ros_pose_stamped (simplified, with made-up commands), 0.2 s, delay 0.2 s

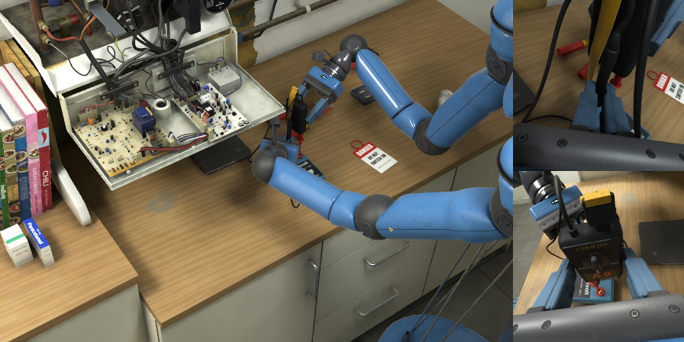R 537 -345 977, 51 70 -50, 81 -59 0, 62. L 560 -287 919, -10 -89 -45, -99 11 0, 11. Camera 377 1169 2312, 13 -69 -72, -98 -19 1
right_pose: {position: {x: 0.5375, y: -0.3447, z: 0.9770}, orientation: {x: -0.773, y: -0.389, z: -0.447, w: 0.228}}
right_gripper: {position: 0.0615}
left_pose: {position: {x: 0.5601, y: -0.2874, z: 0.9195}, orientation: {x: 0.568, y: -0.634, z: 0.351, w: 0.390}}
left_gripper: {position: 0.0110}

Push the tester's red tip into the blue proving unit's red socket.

right_pose: {position: {x: 0.5380, y: -0.3451, z: 0.9771}, orientation: {x: -0.772, y: -0.389, z: -0.447, w: 0.229}}
right_gripper: {position: 0.0518}
left_pose: {position: {x: 0.5595, y: -0.2874, z: 0.9154}, orientation: {x: 0.570, y: -0.635, z: 0.348, w: 0.388}}
left_gripper: {position: 0.0000}
